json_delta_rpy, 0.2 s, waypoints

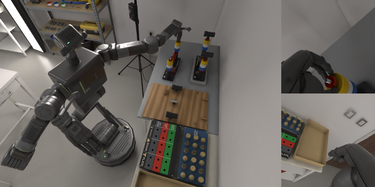R 382 -306 450, 0 0 -100, 100 0 0, 96, tips 15 -12 123, 21 106 124, 4 106 125, -13 107 122, -28 104 102. L 305 839 228, 0 0 -100, 17 -99 0, 24, tips 15 -26 124, 24 -67 125, 6 -65 125, -9 -40 62, -21 -39 56. Base. Camera 743 -406 1126, -36 50 -79, 84 53 -5

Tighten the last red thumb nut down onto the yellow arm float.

{"right": {"position": {"x": -0.2, "y": 0.1, "z": 0.0}}, "left": {"position": {"x": -0.1, "y": -0.2, "z": -1.3}, "rotation": {"roll": 0.1, "pitch": 0.2, "yaw": 2.5}, "grip": 0.22, "thumb": {"thumb_x": 0.4, "thumb_y": -1.3, "thumb_z": 0.0}, "index": {"index_x": 0.0, "index_y": 1.4, "index_z": 0.6}, "middle": {"middle_x": 0.6, "middle_y": 0.7, "middle_z": 0.6}, "ring": {"ring_x": -1.0, "ring_y": 0.0, "ring_z": 3.8}, "little": {"little_x": 0.0, "little_y": 0.0, "little_z": 3.8}}}
